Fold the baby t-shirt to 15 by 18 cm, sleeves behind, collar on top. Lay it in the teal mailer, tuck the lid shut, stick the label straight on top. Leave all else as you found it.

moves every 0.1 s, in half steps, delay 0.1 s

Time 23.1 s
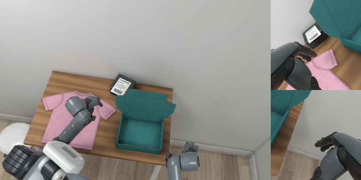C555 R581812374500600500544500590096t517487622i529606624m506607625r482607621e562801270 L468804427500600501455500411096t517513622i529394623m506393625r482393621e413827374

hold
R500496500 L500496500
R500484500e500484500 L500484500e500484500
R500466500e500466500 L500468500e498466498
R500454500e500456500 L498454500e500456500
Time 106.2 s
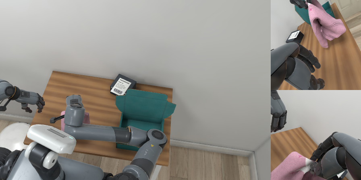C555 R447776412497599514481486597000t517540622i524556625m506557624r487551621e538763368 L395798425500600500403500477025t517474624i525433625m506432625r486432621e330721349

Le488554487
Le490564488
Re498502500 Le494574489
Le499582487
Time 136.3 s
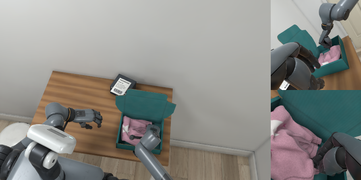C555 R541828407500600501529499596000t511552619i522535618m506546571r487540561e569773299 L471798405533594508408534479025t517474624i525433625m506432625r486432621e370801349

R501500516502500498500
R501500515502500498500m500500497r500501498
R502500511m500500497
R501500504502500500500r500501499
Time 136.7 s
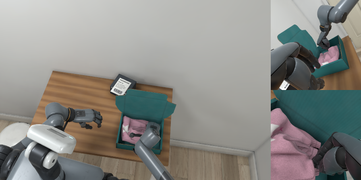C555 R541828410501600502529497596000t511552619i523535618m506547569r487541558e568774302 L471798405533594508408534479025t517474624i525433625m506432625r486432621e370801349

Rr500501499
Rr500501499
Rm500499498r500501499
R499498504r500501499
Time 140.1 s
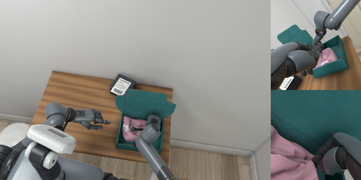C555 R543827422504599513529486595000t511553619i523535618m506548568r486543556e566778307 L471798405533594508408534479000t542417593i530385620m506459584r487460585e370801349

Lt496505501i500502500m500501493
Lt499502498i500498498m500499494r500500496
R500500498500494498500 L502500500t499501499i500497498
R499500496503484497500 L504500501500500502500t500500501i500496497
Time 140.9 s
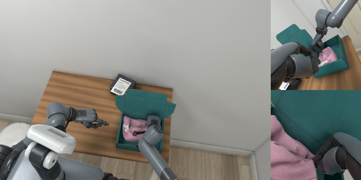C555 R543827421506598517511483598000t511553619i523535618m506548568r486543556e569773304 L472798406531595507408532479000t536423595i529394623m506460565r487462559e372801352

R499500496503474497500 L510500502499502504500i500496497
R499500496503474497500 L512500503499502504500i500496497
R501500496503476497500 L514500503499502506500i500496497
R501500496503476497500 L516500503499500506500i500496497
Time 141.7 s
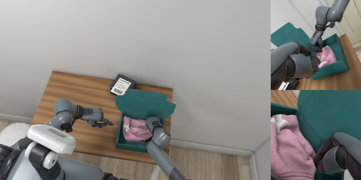C555 R543827419504597522472480594000t511553619i523535618m506548568r486543556e576758305 L478798407524597505405524481000t536423595i529394623m506460565r487462559e378800361

R500500498500474498500 L521502505499502506500i500496497
R500500500500474498500 L523504507499502506500i500496497
R500500502500474500500 L525506507499504504500i500496497
R498500502498472500500 L527510506499504504500i500496497
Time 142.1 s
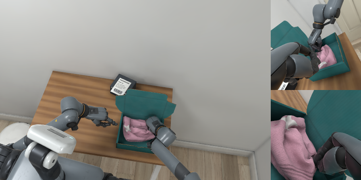C555 R543827419501597523453480586000t511553619i523535618m506548568r486543556e579748310 L483798408520598503404520483000t536423595i529393623m506460565r487462559e383799366

R500498500498472498500 L525510506499502506500i500497497
R504498501498478498500 L519508506499502504500
R506500501498484498500 L515508505500502502500i500503500
R500500500498484498500e496474528 L516508503502502502500i500498499e507500504
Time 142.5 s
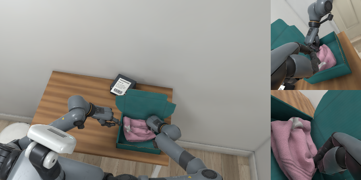C555 R544827419498597523438481576000t511553619i523535618m506548568r486543556e579734321 L488801409516599502403516485000t536423595i529392621m506460565r487462559e387798370

R496500499497478497500 L521510505501502504500e523500509
R496498499497472497500 L529514508499502506500
R498500500497470497500 L531516509499504506500
R500500502498472498500 L531518509499504504500
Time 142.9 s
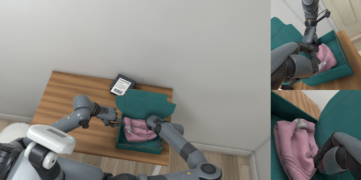C555 R543827419497598521428483567000t511553619i523535618m506548568r486543556e579735322 L492803411513599502402513486000t536423595i529390621m506460565r487462559e391798372

R500500502498476498500 L529518508499502504500
R500498502499478496500 L529516508501502504500
R500498500499480496500 L529516506501502504500
R500500500498482500500 L529516506499502504500
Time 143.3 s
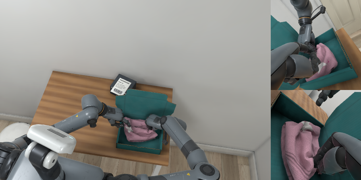C555 R543827419495598520415486550000t511553619i523535618m506548568r486543556e578740324 L500807413509600501401509489000t536423595i530390621m506460565r487462559e398796376

R500502500500486500500e497502514 L527516508499502504500
R502500500500490500500 L523516507500502502500
R500498500498494500500 L521512505500502502500
R500500500500496500500 L520510504502502502500
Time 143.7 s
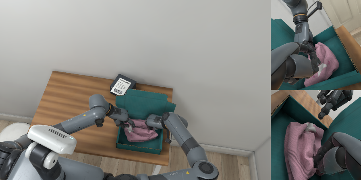C555 R543827419493598519410486542000t511553619i523535618m506548568r486543556e578741326 L505811414506600500401506490000t536423595i530390621m506460565r487462559e402795378

R500500500 L512508503
R500500500
hold
hold
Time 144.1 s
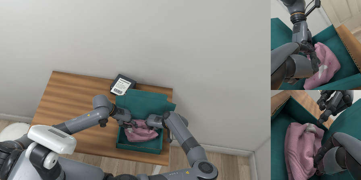C555 R543827419493598519410486540000t511553619i523535618m506548568r486543556e577741327 L508812415505600501401505491000t536423595i530390621m506460565r487462559e404794379

L502506500500500502500
L506514501500498502500
L510518500500494502500e504496499
L510522500499492504500e501492506
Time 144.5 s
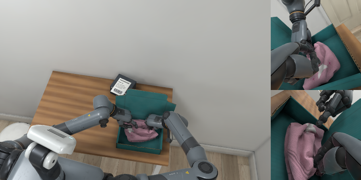C555 R543827419493598519410486540000t511553619i523535618m506548568r486543556e577741327 L508814415504600501401504490000t536423595i530390621m506460565r487462559e405794379

L510524500499494504500e499488512
L510528500499494504500e503494507
L510526500499492504500e508498502
L511526498499492504500e507496506
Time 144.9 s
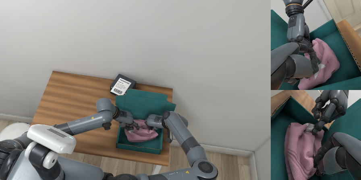C555 R543827419493598519410486540000t511553619i523535618m506548568r486543556e577741327 L511819415501600500401501485000t536423594i530390621m506460565r487462559e405792380

L511522498499494504500e506492511
L508522500499494504500e506492510
L508520502499494504500e507496504
L508516500500496502500e508500500
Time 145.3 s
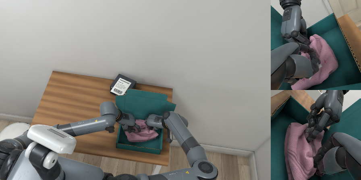C555 R543827419493598519410486540000t511553619i523535618m506548568r486543556e577741327 L513825415498600499402498480000t536423594i530390621m506460565r487462559e407791382

L504508499
L500502500
hold
hold
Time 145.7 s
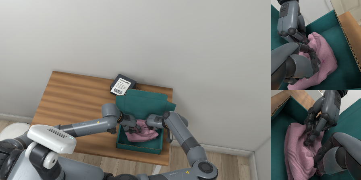C555 R543827419493598519410486540000t511553619i523535618m506548568r486543556e577741327 L514827415497600499403497478000t536423594i530390621m506460565r487462559e408791382

L501500496
L500500490
L499500484
L500500482
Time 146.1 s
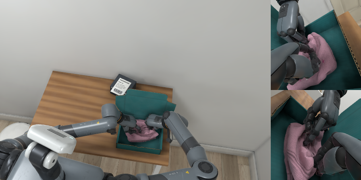C555 R543827419493598519410486540000t511553619i523535618m506548568r486543556e577741327 L514827414497600499403497478000t536423594i530390621m506460565r487462559e408791382

L500502482
L500502482
L500500482
L500500482
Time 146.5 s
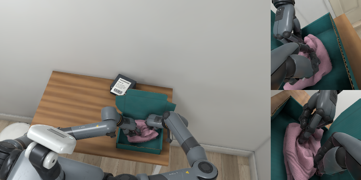C555 R543827419493598519410486540000t511553619i523535618m506548568r486543556e577741327 L514827410497600499403497478000t536423594i530390621m506460565r487462559e407792380

L499500484
L499500487500498500500
L499502494
hold
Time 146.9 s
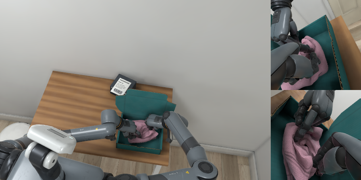C555 R543827419493598519410486540000t511553619i523535618m506548568r486543556e577741327 L514827406497600499403497477000t536423594i530390621m506460565r487462559e406794379

hold
hold
Rt507514494i499491494m500499499r500500501 L500486500
Rt506498500i500507502m500497502r500499505 L500474502
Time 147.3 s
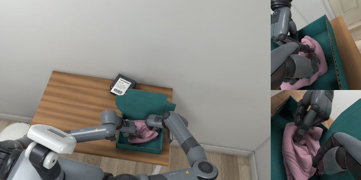C555 R543827419493598519410486540000t511553619i523536618m506548568r486543556e577741327 L514826406497600499403497477000t536423594i530390621m506460565r487462559e406793379

Rt503482503i502527507m500496505r500497507 L497466503
Rt505476504i503533507m500498504r500499506 L495462505500500498500
Rt505472505i503533507r500500506 L495460505
Rt505465507i503536508m500500502r500500504 L493458503500500498500
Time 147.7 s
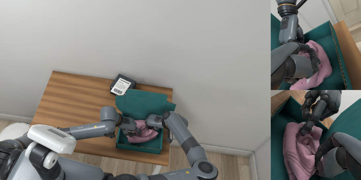C555 R543827419493598519410486540000t512552616i523540616m506545572r487541563e577741327 L513819407498600500403498477000t536423594i530390621m506460565r487462559e406792380

R500498500t506459507i504541509 L491456502501500496500
Rt507454508i504547510 L487458501501500496500
R500494500500498498500t508449508i504552510m500499502 L480460500501500494500
R498490500t510447509i505554511m500499501 L471460500501500494500
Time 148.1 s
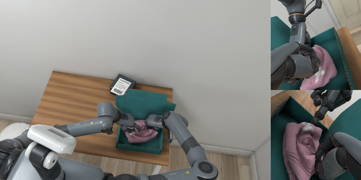C555 R543827419493598519409486540000t512551614i523540613m506545574r487540566e577741327 L510809407502600500403502477000t536423594i530390621m506460565r487462559e404791382

R498484498498498498500t512446509i505556511 L459462499502500492500
R499478496498496498500t514444509i505558511 L449466499502500492500
R499470496498494498500t514443508i506560510 L443470498502502492500
R499464496498492498500t514442507i506562509 L439472497502502490500
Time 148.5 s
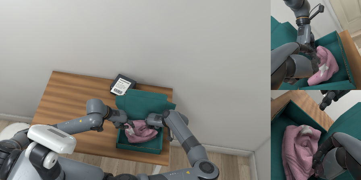C555 R543823419494598518408488538000t512549615i523539615m506544575r487540566e578739326 L501802407507600502403507477000t536423594i530390621m506460565r487462559e397792381

R499460496498492498500t514441507i506563509 L439474497502500490500
R497458495498490498500 L442478495502500492500
R497454495498490498500 L446482496502500492500
R499456496498490498500i506563508 L454486496501500494500
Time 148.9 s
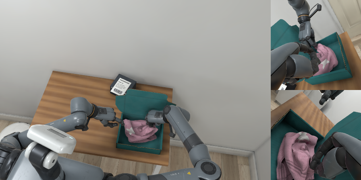C555 R543812418495599516405490530000t511548616i523538616m506544575r487540566e578734324 L487796407516599504404516478000t536423594i530390621m506460565r487462559e381794374

R499472496498494498500i506562508 L474494498
Rt515442506
Rt515443506
L502500500
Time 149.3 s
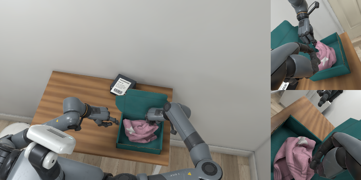C555 R543809417496599516404492528000t511549616i523538616m506544575r487540566e578733324 L484795406516599504404517478000t536423594i530390621m506460565r487462559e378794373

Rt515444507
Rt515445507
hold
Rt515446507i506562508
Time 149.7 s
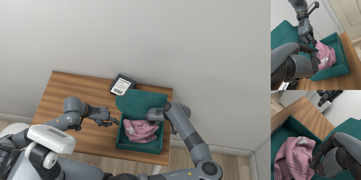C555 R543809417496599516404491528000t511549616i523539617m506544575r487540566e578733324 L484795406516599504404517478000t536423594i530390621m506460565r487462559e378794373

hold
Rt515447507
R500498500t515448507
hold
Rt515449507
hold
Rt515450507
hold
hold
Rt515450507
hold
Rt515449507
Ri505562508
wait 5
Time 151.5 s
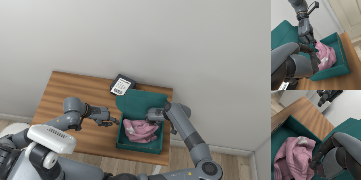C555 R543809417496599516404491528000t511548615i523538616m506544575r487540566e578733324 L484795406516599504404517478000t536423595i530390621m506460565r487462559e378794373

Rt515451507 Lt500501501
Lt499510511i500501501m500501507r500501502
Lt495532525i500502502m500496530r501504516
Rt516452508 Lt490568530i500504503m500473553r500483551
Rt516453508 Lt486572519m500440550r497450560
Rt516454508 Lt486553505r495433542
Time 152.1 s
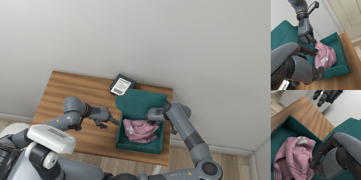C555 R543809417496599516404491528000t512548615i523538616m506544575r487540566e578733324 L484795406516599504404517478030t530467625i529392623m506449608r488461595e378794373

Rt516455508 Lt490533495r495445513
Lm500481500
Rt516456508 Lr499488498
Rt516457508 Le493494503
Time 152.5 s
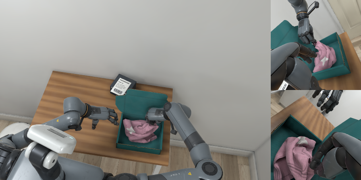C555 R543809417496599516404491528000t512548615i523538616m506544575r487540566e578733324 L484795406516599504404517478096t518511623i529395624m506398625r482397622e378794373

Rt516458507 Le470468526
Rt516459507 Le451440549
Le447426556
Rt516460508 L500500500498500498500e454420553
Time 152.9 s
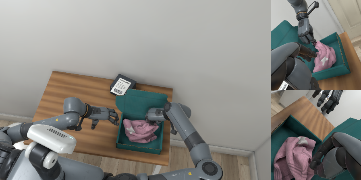C555 R543809417496599516404491528000t512548615i523537616m506544575r487540566e578733324 L484795406516599505404517478096t517513622i529395624m506393625r482393621e370782382

Rt516461508 L500500500e461416549
Rt516462508 Le468414542
Rt516463507 Le478416536
Rt516464507 Le485414533
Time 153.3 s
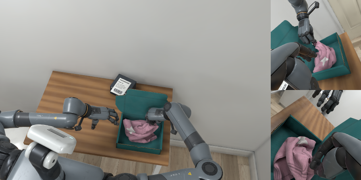C555 R543809417496599516404491528000t512548615i523537616m506544575r487540566e578733324 L484795406517598504404517478096t517513622i529395624m506393625r482393621e363764392

Le489414530
Rt517465507 Le494418525
Le500424520
L498500500e506426518
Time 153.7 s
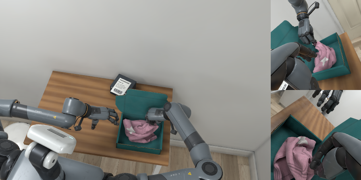C555 R543809417496599516404491528000t512547614i523537615m506544575r487540566e578733324 L484795406517598504404518478096t517513622i529395624m506393625r482393621e362746398

Le507432514
Le512434513
Le514434509
Le519438508
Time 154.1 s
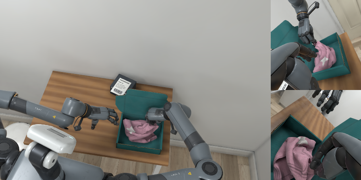C555 R543809417496599516404491528000t512547614i523537615m506544575r487540566e578732324 L484795406517598504404518478096t517513622i529395624m506393625r482393621e363735400

Le519442506
Le521444505
Le524450503
Le520452502
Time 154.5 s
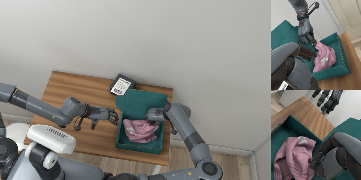C555 R543809417496599516404491528000t512547614i523537615m506544575r487540566e578733324 L484795406517598504404518478096t517513622i529395624m506393625r482393621e369719401

Le522456501
Le520458500
Le523462499
R500496500 L496498501t500490502i500504501m500503500r500504500e513470497
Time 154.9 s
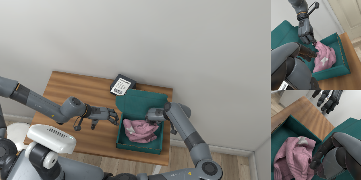C555 R543809417496599516404491528000t512547614i523537615m506544575r487540566e578733324 L484795406517598504404518478096t517513622i529395624m506393625r482393621e373710401

R498488498502500502500 L483498502500498500500t500489502i499509501m500509500r501510500e490486492
R498478498501500506500 L472498504500498498500i499511500m500511499r501512500e474500486
R497474495500500508500 L465498503501498496500t499495500i499508499m500511500r501511500
R497470497500500508500 L461496502t499497500i500501499m500505500r500505500
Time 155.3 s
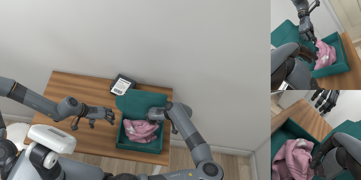C555 R542805417492598516405488528000t512547614i523537615m506544575r487540566e579732323 L479795407519598505405519477079t517502624i528408625m506404624r483405621e368709398

R497468497500500508500 L460494504501500496500t500497500i500501500m500504500r500503500
R498466498500500508500 L460496504501500496500i500503500m500501500
R497464495502500511500 L456496505501498496500t500501500i500501500
R495462495502502511500 L454496504501498494500t500499500i500501500m500501500
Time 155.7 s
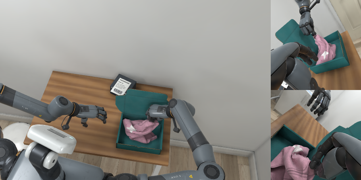C555 R541798416486598517406482528000t512547614i523537615m506544575r487540566e579730321 L471794408521598506405522477074t517499624i528409625m506407625r483408621e360710394

R493460496501502513500 L452496506501498494500t500493500i500503500m500503500
R491458496501502513500 L450494505501498496500t500498500i500499500m500501500
R493456496501502513500e500484490 L450494505501498496500i500499500
R491454496501502515500e500482492 L450496505501498494500
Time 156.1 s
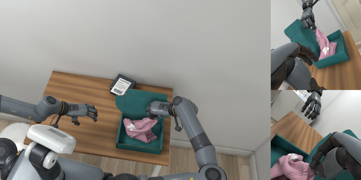C555 R539789415478596518408473529000t512547614i523537615m506544575r487540566e579728318 L460792409525597507407526475070t517496624i528410625m506409625r483408621e349712385

R490450498501502515500 L450496505501498494500
R490448498503502515500 L448494505501498494500
R488448497503502515500 L450494505499498494500
R488446497502504517500 L450494505501498494500
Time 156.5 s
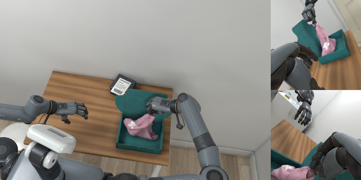C555 R537777415467592521413462530000t512547614i523537615m506544575r487540566e579724315 L447791411530595508409531474072t517497624i528409625m506409625r483408621e338715369

R486442497502504517500 L450494505503498495500
R484438497504504519500 L450494505501498494500
R482432498506506522500e500496482 L452494506501498494500
R482428498505506524500e503518478 L454496504501498494500
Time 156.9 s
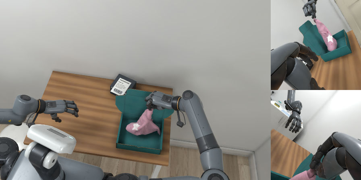C555 R533764415457587524419451532000t512547614i523537615m506544575r487540566e579722313 L437790412534593510410535473072t517497624i528409625m506409625r483408621e334714360

R480426498505508524500t517464508e505534479 L454496504501498494500
R478426497507508524500t512465508e505540479 L456494505501498494500
R476426499507508524500t516465508e503536484 L458494503501498494500
R473428500507508522500t512465508e501532484 L460494506502496492500
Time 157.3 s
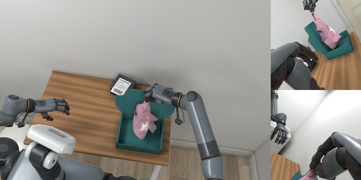C555 R528748415444577531431436534000t512547614i523537615m506544575r487540566e580728308 L428788413538592512413540473072t517497624i528409625m506409625r483408621e332713350

R471434502508508520500t516465508e500524490 L462494506502496492500e500488473
R467444501507508516500t512465508e501518494 L462494504503498495500e501488476
R467456501505506513500t516465508e500520498 L464496504503498495500
R471466502504506509500t512465508e498518500 L470494506501498494500
